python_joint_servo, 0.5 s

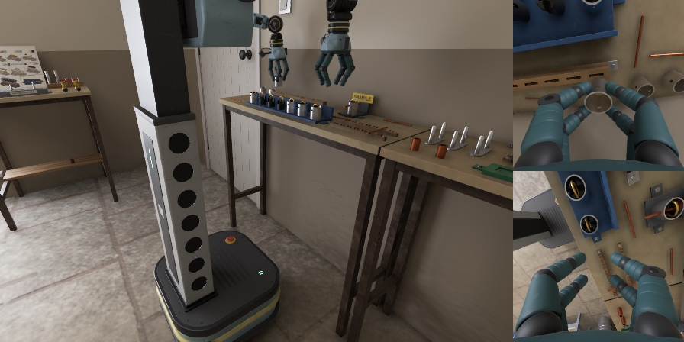R joints 116 50 -125 125 -83 69 -92, 384 -173 961, 0 1 -100, 94 -33 -1, 32, tips 19 -24 131, 19 24 131, -19 24 131, -19 -24 131. L joints 90 54 -101 96 -95 74 124, 518 258 928, 10 -1 -100, 16 99 0, 17, tips 19 16 130, 19 -17 131, -19 -17 131, -19 16 131. Torso joints 727. Base. Camera -314 -755 1063, 51 74 -43, 82 -57 -1
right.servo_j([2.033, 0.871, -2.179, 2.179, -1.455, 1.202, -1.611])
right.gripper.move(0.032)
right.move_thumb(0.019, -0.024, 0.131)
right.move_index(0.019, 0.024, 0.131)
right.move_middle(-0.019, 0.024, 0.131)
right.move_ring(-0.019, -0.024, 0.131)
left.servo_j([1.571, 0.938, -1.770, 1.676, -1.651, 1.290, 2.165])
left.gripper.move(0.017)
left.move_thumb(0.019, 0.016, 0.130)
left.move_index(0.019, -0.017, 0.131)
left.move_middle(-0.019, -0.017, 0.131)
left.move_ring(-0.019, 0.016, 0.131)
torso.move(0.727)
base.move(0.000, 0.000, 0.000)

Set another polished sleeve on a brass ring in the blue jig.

right.servo_j([2.027, 0.868, -2.182, 2.176, -1.461, 1.197, -1.610])
right.move_index(0.019, 0.023, 0.131)
right.move_middle(-0.019, 0.024, 0.130)
left.servo_j([1.562, 1.098, -1.779, 2.193, -1.781, 1.349, 2.584])
left.gripper.move(0.002)
left.move_thumb(0.018, 0.012, 0.129)
left.move_index(0.019, -0.008, 0.128)
left.move_middle(-0.019, -0.009, 0.128)
left.move_ring(-0.019, 0.007, 0.128)
torso.move(0.729)
